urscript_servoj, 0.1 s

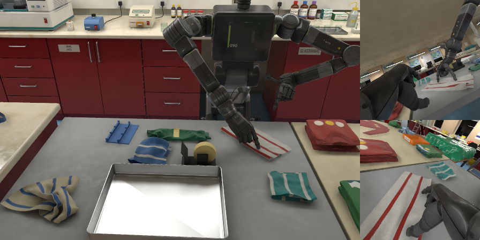R joints 104 16 -141 84 -27 5 164, 524 -8 812, -19 28 -94, 81 58 1, 71, tips 17 -11 123, 16 106 123, 6 44 74, -10 41 65, -22 39 60. L joints 53 64 -118 137 -73 -74 127, 334 143 882, 71 -40 -58, -62 5 -79, 36, tips 15 -11 124, 15 -82 125, 7 -44 75, -10 -40 66, -21 -39 59. Torso joints 277. Base. Camera 1577 -237 1520, -86 -4 -51, -4 100 0
servoj([1.8077, 0.2829, -2.4546, 1.4642, -0.4652, 0.0870, 2.8630]) # right
rq_move(67) # right
set_thumb([0.017, -0.011, 0.123]) # right
set_index([0.016, 0.106, 0.123]) # right
set_middle([0.006, 0.044, 0.074]) # right
set_ring([-0.010, 0.041, 0.065]) # right
set_little([-0.022, 0.039, 0.060]) # right
servoj([0.9207, 1.1177, -2.0682, 2.3883, -1.2655, -1.2911, 2.2110]) # left
rq_move(158) # left
set_thumb([0.015, -0.011, 0.124]) # left
set_index([0.015, -0.082, 0.125]) # left
set_middle([0.007, -0.044, 0.075]) # left
set_ring([-0.010, -0.040, 0.066]) # left
set_little([-0.021, -0.039, 0.059]) # left
set_torso([0.277])
set_base([0.000, 0.000, 0.0000])

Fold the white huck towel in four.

servoj([1.8112, 0.2807, -2.4795, 1.4912, -0.4267, 0.0269, 2.9000]) # right
rq_move(78) # right
set_thumb([0.017, -0.008, 0.123]) # right
set_index([0.015, 0.104, 0.124]) # right
set_middle([0.006, 0.043, 0.073]) # right
set_ring([-0.010, 0.041, 0.066]) # right
set_little([-0.021, 0.039, 0.059]) # right
servoj([0.9212, 1.1177, -2.0678, 2.3885, -1.2645, -1.2906, 2.2109]) # left
rq_move(157) # left
set_index([0.015, -0.083, 0.126]) # left
set_ring([-0.010, -0.041, 0.066]) # left
set_little([-0.021, -0.040, 0.059]) # left
set_base([0.000, 0.000, -0.0001])
